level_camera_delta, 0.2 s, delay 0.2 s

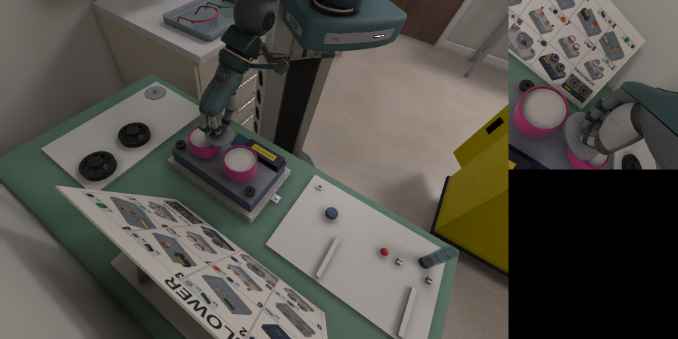R -52 406 395, -1 100 1, -65 0 -76, 3, tips 15 37 124, 24 53 126, 6 56 125. Base. Camera 563, 5 81 58, 100 -6 0

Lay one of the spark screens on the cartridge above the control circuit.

R547503454499485499498t500508498i499496499m500496498 B500500500
